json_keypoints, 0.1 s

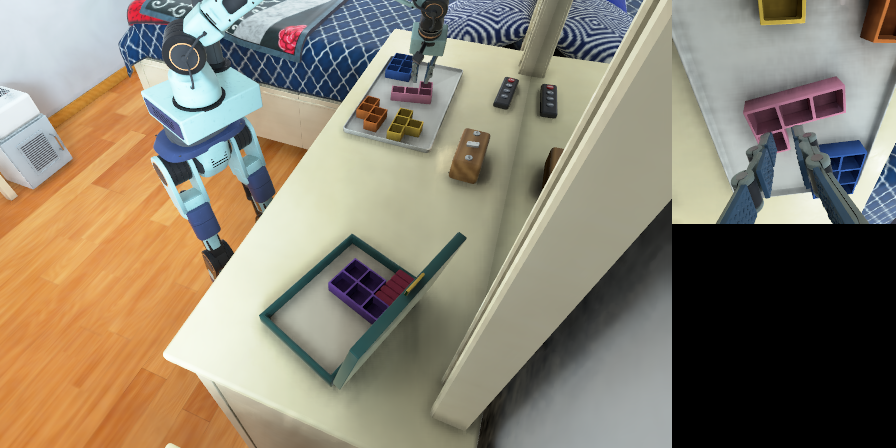R 398 564 91, -21 30 -93, -83 -56 0, 22. Base. Camera 1042 -460 765, -46 46 -76, 71 70 -1
{"arm": {"points": [423.7, 527.8, 202.2, 415.8, 576.1, 90.6, 381.0, 552.7, 90.8]}, "base": [0.0, 0.0, 0.000]}

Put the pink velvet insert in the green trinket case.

{"arm": {"points": [423.3, 527.2, 192.4, 415.8, 576.3, 81.2, 380.8, 553.0, 81.2]}}
